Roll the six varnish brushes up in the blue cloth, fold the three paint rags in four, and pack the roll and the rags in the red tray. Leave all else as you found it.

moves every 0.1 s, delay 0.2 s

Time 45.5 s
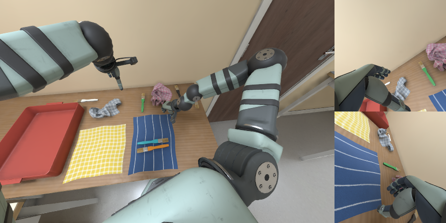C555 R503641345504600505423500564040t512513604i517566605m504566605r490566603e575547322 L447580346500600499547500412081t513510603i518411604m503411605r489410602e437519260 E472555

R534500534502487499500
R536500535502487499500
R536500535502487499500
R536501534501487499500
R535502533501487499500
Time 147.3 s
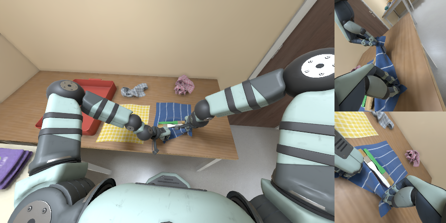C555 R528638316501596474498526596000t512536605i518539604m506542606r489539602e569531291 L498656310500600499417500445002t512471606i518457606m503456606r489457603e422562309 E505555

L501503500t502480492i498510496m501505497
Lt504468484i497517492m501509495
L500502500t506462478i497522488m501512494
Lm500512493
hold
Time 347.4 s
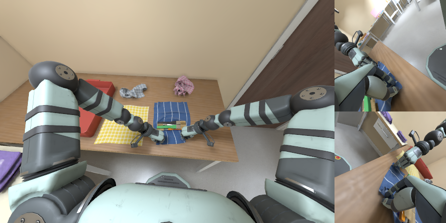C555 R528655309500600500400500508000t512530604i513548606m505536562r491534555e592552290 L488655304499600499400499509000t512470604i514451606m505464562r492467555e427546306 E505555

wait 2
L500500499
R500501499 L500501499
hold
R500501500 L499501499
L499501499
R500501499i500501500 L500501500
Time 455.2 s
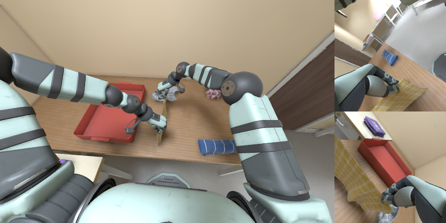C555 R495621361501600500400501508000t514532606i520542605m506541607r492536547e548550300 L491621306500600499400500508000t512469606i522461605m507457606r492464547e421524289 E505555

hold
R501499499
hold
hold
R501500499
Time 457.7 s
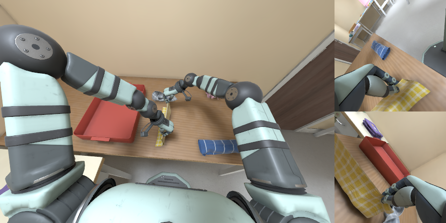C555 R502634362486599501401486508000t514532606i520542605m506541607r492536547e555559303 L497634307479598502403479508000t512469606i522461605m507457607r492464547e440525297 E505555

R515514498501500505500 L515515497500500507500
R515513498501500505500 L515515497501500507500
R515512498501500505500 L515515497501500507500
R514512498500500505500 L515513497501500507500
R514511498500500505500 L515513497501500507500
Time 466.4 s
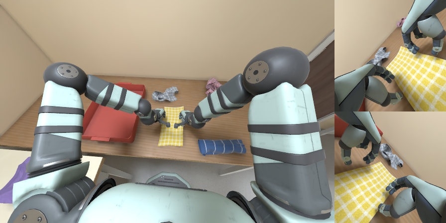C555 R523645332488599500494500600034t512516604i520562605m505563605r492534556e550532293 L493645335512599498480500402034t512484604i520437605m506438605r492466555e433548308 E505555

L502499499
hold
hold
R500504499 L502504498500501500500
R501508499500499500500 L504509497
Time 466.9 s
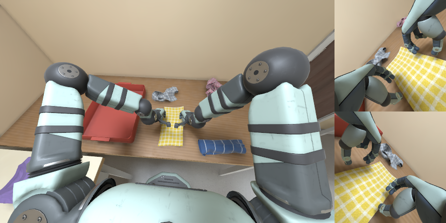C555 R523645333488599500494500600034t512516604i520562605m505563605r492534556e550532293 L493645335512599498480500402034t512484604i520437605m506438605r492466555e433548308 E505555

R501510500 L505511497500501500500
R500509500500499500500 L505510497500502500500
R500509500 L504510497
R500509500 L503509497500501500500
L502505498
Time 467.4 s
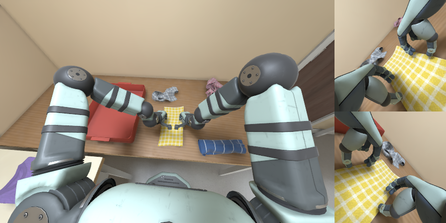C555 R523650333488599499493500600034t512516604i520562605m505563605r492534556e550535295 L495650334512599497478500403034t512484604i520437605m506438605r492466555e435552309 E505555

R500501499
L501499499
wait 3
R500502499500499500500 L500502499
R500504499 L500504500
R500505500 L500505500
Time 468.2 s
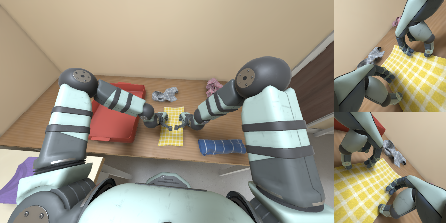C555 R523652333488599499493500600034t512516604i520562605m505563605r492534556e550538296 L496652334512599497477500403034t512484604i520437605m506438605r492466555e437554310 E505555

R500505500 L500505500500500501500
hold
hold
hold
hold
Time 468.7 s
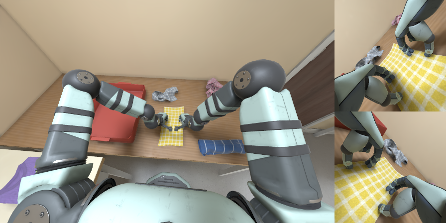C555 R523655333488599499492500600034t512516604i520562605m505563605r492534556e550540297 L496655334511599497477500403034t512484604i520437605m506438605r492466555e437555311 E505555

R500500499 L500501499
R500502499 L500502499
R500503499 L500503499
R500503499 L501504499
L501504498
L500504498t501499500m500499501
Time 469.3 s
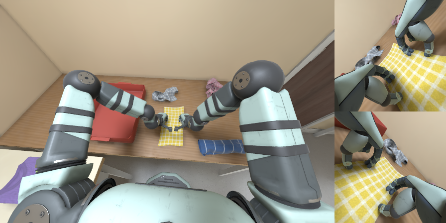C555 R523655334488599499492500600034t512516604i520562605m505562605r492534556e550541297 L496655334511599497477500403034t512484604i520437605m506438605r492466555e437556311 E505555

hold
Rm500501501 L500503499
Rt500500501
Rm500501502
Lm499498502
R500503498
hold
Rt500503500i500498500m500499501 Lt501498500i500502500m500500501
R500503498t500507500i500495500m500495500 Lt500495500i500505500m500504500
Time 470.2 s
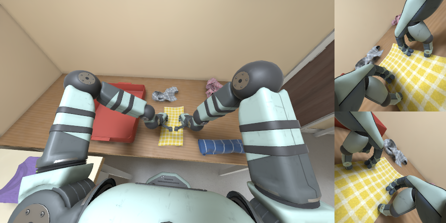C555 R523655334488599500492499600034t512516605i520562605m505562605r492534556e550541298 L496655335511599498477500403034t512484604i520437605m505438605r492466555e438556312 E505555

Ri500495500
Rt500507499i500495500m500495500 Lt500495500i500505500m500504500
R500502498t500507499i500495500m500495500 Lt500495500i500505500m500504501
Ri500495500 Li500505500m500504501
Rt500504500i500494500m500496500 Lt500495500i500505500
R500502498t500503500i500494500m500496501 L499503498t500494500i500505500m500499500
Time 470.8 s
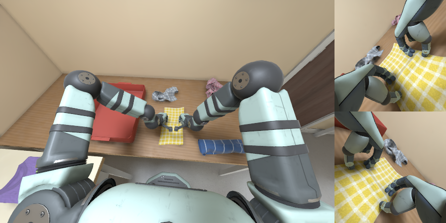C555 R523655334488599500492499600021t513523605i520556605m505557605r492534556e550541298 L496655335511599498477500403025t513481605i520444605m505442605r492466555e438556312 E505555

Rt500504500i500494500 L499503497t500494500i500505500m500499500
R500503498t500505500i500494500m500496501 Lt500494500i500506500
Rt500505500i500494500m500495500 Lt500493499i500506499
Rt500505500i500493499m500499500 L500503499t500492499i499507499
Rt500507499i500493498 Lt500492499i499508499
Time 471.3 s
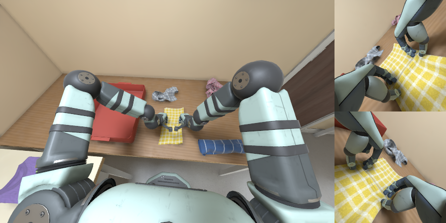C555 R523655334488599500492499600010t513528605i520547606m505552605r492534556e550541298 L496655334511599498477500403018t513476605i520450606m505443605r492466555e438556311 E505555

R500503497t500506498i499496498m500497499 Lt500495499i499504499m500501500
Rt501513495i497493497m499493497r500500498 Lt501487496i498508497m500505499r500500498
Rt502520492i496490496m499489496 Lt502481492i497511495m500509497
R501502499t502520492i496489496m499491496r500500497 Lt502478491i497512495m500509497r500500497
Lt502482493
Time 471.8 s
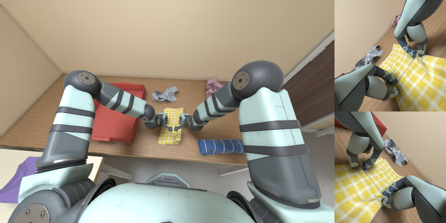C555 R523655334488599499492500600003t513531604i521544606m505550605r492534555e550541298 L496655334512599497477500403010t513472605i521453606m505445604r492466555e438556311 E505555

Rr500500498 Lr500500498
R502503498t502519492i498488495m500493497r500500498 Lr500500498
Rr500500498 Lr500500498
Rr500500498 L499504498i497512495r500500498
Rr500500498 Lt501485493r500500498
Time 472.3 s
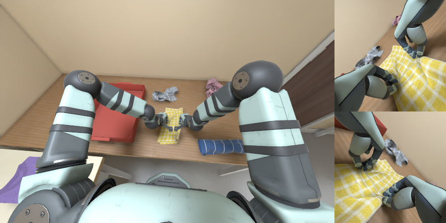C555 R523655334488599500492499600000t514533604i520543606m505547604r492534551e550541298 L497655334512599498477500403000t514465603i521454606m505451603r492466551e438556311 E505555

Rm500492497r500501498 Lr500499498
Rr500501498
R502504498t501519492 Lm499503499r500499499
Rm499492496r500501499 L498503498i495511496r500499499
R501503498
Rr500501499 L498504498t501486494r500499499
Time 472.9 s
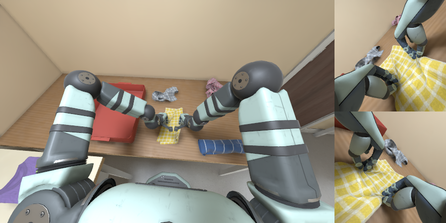C555 R523655334488599500492499600000t514533604i522543606m506547605r492535548e550541298 L497655335512599498477501403000t514464602i522455606m505452603r492465548e438556311 E505555

Rr500501499 Li497513495
R502503498
hold
Lm500504499
L498503498
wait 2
R502500498 L498501498
R502497498 L498497498499501501500
R502493499 L498494499
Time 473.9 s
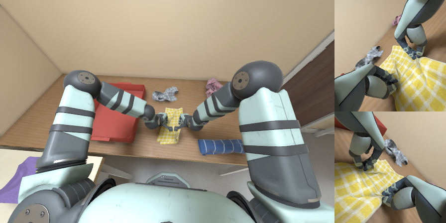C555 R523655334488599499492499600000t514533604i522543606m505547604r492536547e550541298 L497655334512599498477500403000t513463602i521454606m505452603r492464547e438556311 E505555

R502491499 L499491499t502486494i496514495
R502490498t501519492 L499490498
R502490498499500499500 L499489499
R501491499 L499490499m500504499
R501492499 L499492500
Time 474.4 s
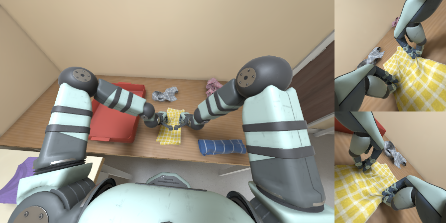C555 R523651333488599499492500600000t514534604i522543606m505543603r492536547e550537296 L497651334511599497476499403000t513463603i522454607m505453603r492464547e437553310 E505555

R502495499500501500500 Lt501485493m500504498
L499498499i495514494
hold
hold
Li494513495
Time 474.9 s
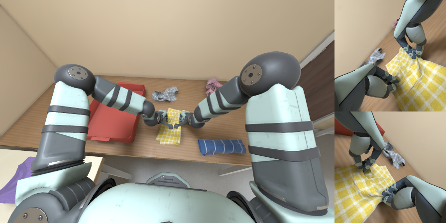C555 R523648333488599498492501600000t514534604i522543606m505543603r492536547e550535294 L497648334511599497476499403000t514463603i523455606m505453603r492464547e437550309 E505555

L499499499500500500500
L500498499500500497500
L502497499499500495500t501484493
L503498499499500494500
L504497499500500493500
L505498498500500492500
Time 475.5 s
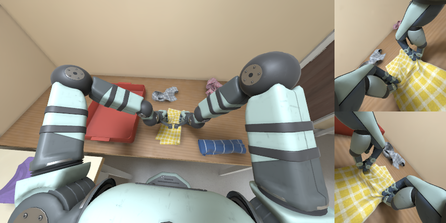C555 R523648333488599498492501600000t514534604i522543606m505543603r492536547e550535294 L498648334516599496476500403000t513463603i522456606m505454603r492464547e435551309 E505555

L506498498499500491500
L506499499499500492500m500504498
L506500499500500493500
L506500499500500493500i495513495
L506500499500500493500
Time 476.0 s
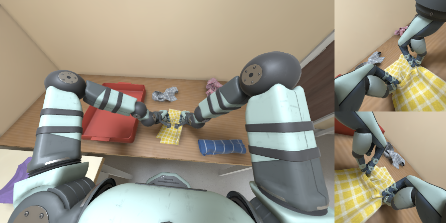C555 R523648333488599498492501600000t513534604i522543606m505543603r492536547e551535294 L501647334531595495476502403000t513462603i522456606m505453603r492464547e428554309 E505555

L506500499499500494500
L505500499500500495500m500505498
L503500499500500497500t503484493
hold
R500499499
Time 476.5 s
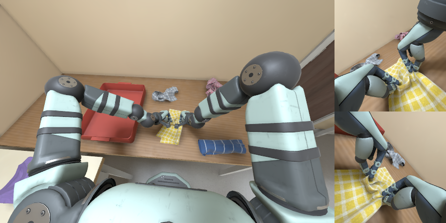C555 R523648333488599498492501600000t513534604i522543606m505543603r492536547e550535294 L504647333541591494477504403000t512462603i522459605m505453603r492464547e424559308 E505555

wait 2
R500498499 L499498499501500502500
R500496499 L498496499501500504500
R500495499 L498494500501500505500
R500495499 L498493500501500506500
R500495499 L497493500501500506500e507492500
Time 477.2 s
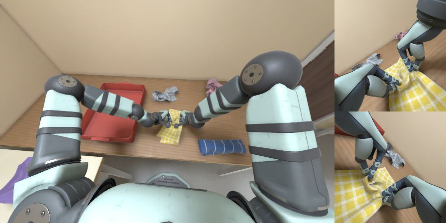C555 R523648333488599498492501600000t513534604i522543606m505543603r492536547e550534294 L503647333539592494477504403000t512462603i523459605m505452603r492464547e425557308 E505555

R500495500501499500500 L497494500501499506500e507492500
R500494500 L496494500500499507500
R500493499 L496493500500500507500
R500493499 L496493500501500507500
R500494499 L496494500501500507500
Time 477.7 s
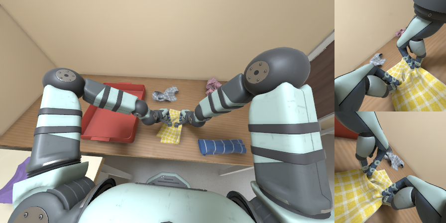C555 R523645334488599499492500600000t513534604i522543606m505543603r492536547e551532292 L501644334528596496477502403000t512462603i523459605m505452603r492464547e429552308 E505555

R500494499 L496494500501500506500
R500494500 L496494501500500506500
R501495500 L496495501500500505500
R501496499 L497496500501500504500
L498497500501500503500
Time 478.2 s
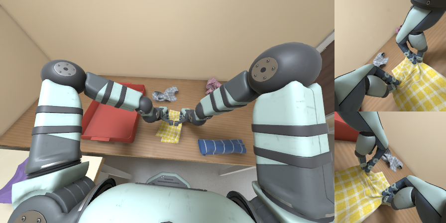C555 R523642334488599499492500600000t513534604i522543606m505543603r492536547e551529291 L498640335516599497477501403000t512462603i523459605m505452603r492464547e434546307 E505555

hold
R502500499500500500500
hold
hold
L500501498500500498500
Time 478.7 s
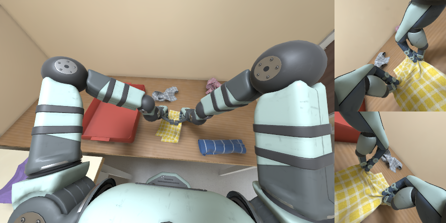C555 R522641334488599499492500600000t513534604i522543606m505543603r492536547e551528290 L498639335512599498477501403000t512462603i523458605m505452603r492464547e436544307 E505555

R502501499 L502502497499500496500
R502502499 L503503496499500495500
R502503499 L504504496500500494500
R501503499500501500500 L504504496499500493500
R501503499 L504504496499500493500
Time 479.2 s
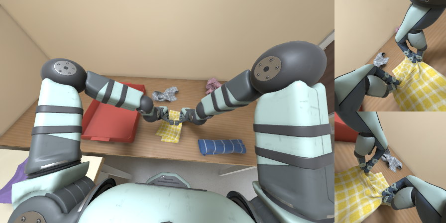C555 R523641334488599499492500600000t513534604i522543606m505543603r492536547e551529291 L499640335517599497477501403000t512462603i523459605m505452603r492464547e434546308 E505555

R500503499 L504504495500500494500
R500502499 L505505495500500494500
R500502499 L505505496499500493500
R500503499 L503504496499500494500
R500503499 L502504496500500495500
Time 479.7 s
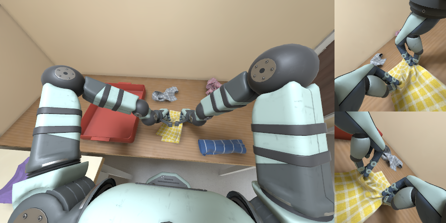C555 R523643334488599499493500600000t513534604i522543606m505543603r492536547e551530292 L501643333528596496477503403000t512462603i523459605m505452603r492464547e429551308 E505555

R500502499 L502503496500500495500
hold
hold
hold
L501500499
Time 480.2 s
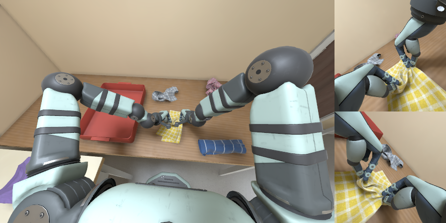C555 R523645334488599499492500600000t513534604i522543606m505543603r492536547e551531292 L503645331537593495477504403000t512462603i523459605m505452603r492464547e425556308 E505555

hold
Lt503487494i495508496m500505498
Lt502498498i497500499m500499500r500501503
Lt501510501i499490500m500494501r500500506
Lt502515502i500486501m500492502r500502507
Lt503516502i500484500m501493502r500501506
Lt501509501i499491499m500497501r500501503
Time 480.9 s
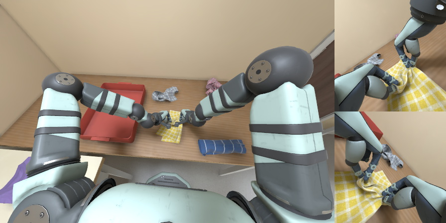C555 R523644334488599499492500600000t513534604i522543606m505543603r492536547e551531292 L503645331537593495477504403002t511466603i521455606m505449604r492465551e425556308 E505555

Lt500503500i499498499m500499500
hold
Lt500499500
L501498498
L501497498
L500497499
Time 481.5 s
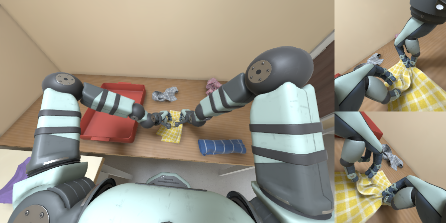C555 R523644334488599499492500600000t513534604i522543606m505543603r492536547e551531292 L503645331537593495477503403021t513477604i520444605m505444605r492466555e425556308 E505555

L499496499
L498494499
L497491500
L494488500e490495495
L492487499
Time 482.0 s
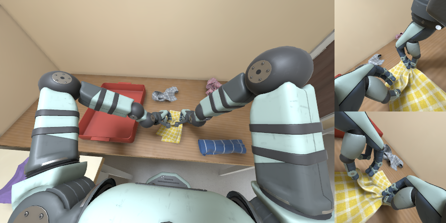C555 R523645334488599499492500600000t513534604i522543606m505543603r492536547e551531292 L502643331537593495477504403020t513477604i520444605m505444605r492466555e425554308 E505555

L491488499
L490492500500500501500
L489496502501500503500
L489499504501500505500
L488500506501500506500
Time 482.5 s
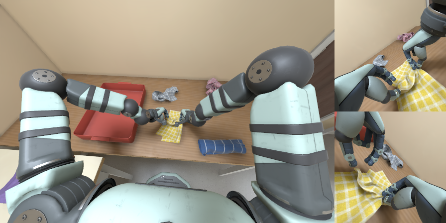C555 R523644334488599499492500600000t513534604i522543606m505543603r492536547e551531292 L497637332536593495477503403020t513477604i520444605m505444605r492466555e419550304 E505555

L487502508501500506500
L486503509500500505500
L488502508500500504500
hold
hold
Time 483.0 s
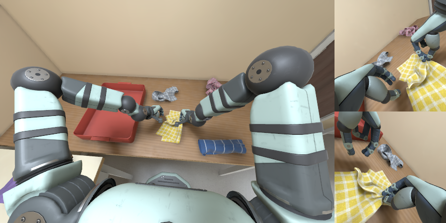C555 R523644334488599499493500600000t513534604i522543606m505543603r492536547e551531292 L490639336527596496477502403020t513477604i520444605m505444605r492466555e418548303 E505555

hold
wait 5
Lt500504500i500496500m500496500
Lt500507500i500493500m500493500
L501499499t500510500i500490500m500490500
Lt500510500i500490500m500491500
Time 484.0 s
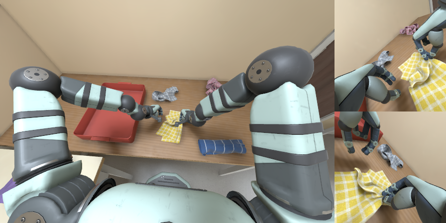C555 R523644334488599499492500600000t513534604i522543606m505543603r492536547e551531292 L489639337526597496477502403022t513478605i520444605m505443605r492466555e418548303 E505555

hold
hold
hold
hold
L503500498
